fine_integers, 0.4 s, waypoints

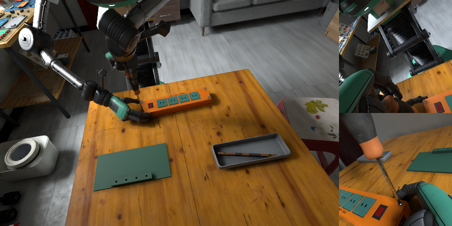R 475 31 705, -24 80 -55, 96 27 -1, 68, tips 15 7 124, 24 92 125, 6 90 125, -10 43 56, -22 42 51. L 503 34 894, -2 -6 -100, 96 29 -3, 24, tips 14 -27 124, 23 -65 125, 6 -67 126, -10 -43 56, -21 -38 54. Base. Camera 969 127 1237, -64 1 -77, 13 99 -10
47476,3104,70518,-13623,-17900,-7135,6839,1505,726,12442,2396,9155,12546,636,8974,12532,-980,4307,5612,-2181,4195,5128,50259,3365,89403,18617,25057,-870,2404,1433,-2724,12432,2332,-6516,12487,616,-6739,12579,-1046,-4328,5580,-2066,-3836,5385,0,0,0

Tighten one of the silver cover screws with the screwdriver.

47458,3130,70538,-13585,-17923,-7105,5368,1526,3627,12051,2277,7558,12534,644,7452,12321,-999,4253,5570,-2145,4195,5128,50393,3431,89866,22276,22059,-753,940,1687,-5439,11514,2160,-5357,12090,568,-5224,11985,-1065,-4341,5547,-1984,-3843,5397,-3,-5,-1
